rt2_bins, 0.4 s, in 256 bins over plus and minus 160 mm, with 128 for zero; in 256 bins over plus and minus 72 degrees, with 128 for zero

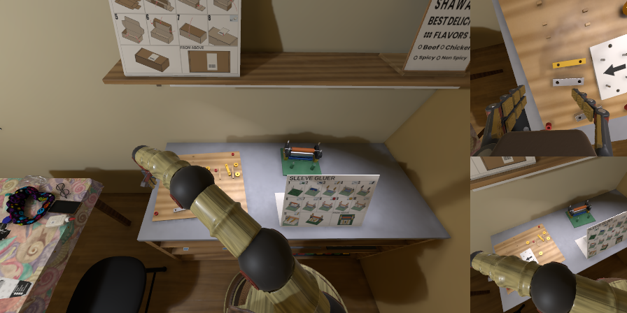R 408 700 73, 1 0 -100, 8 -100 0, 102. Base. Camera 47 230 929, 60 13 -79, 22 -97 1

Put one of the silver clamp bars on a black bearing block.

0 129 123 131 129 128 128 58 138 86 128
